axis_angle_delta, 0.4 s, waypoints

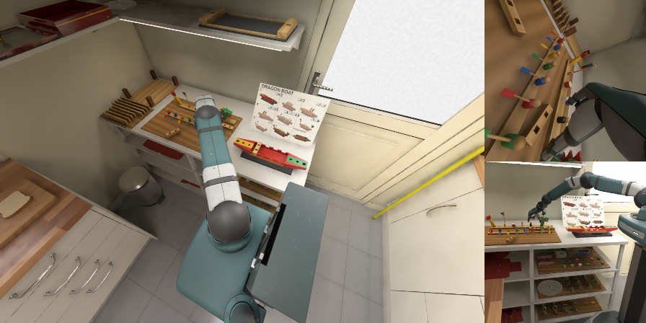R 554 -620 913, -15 -39 -91, 93 -37 0, 65, tips 15 -10 124, 15 98 126, 6 43 74. Base. Head -65 55. Camera -30 107 1671, 24 -52 -82, -91 -42 0

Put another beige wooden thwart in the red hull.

position: 0.0 0.1 -0.7; gripper: 7.0; thumb: 0.0 -0.3 -0.1; index: 0.0 0.8 -0.2; middle: 0.0 0.0 0.0
base: -0.1 0.0 0.0
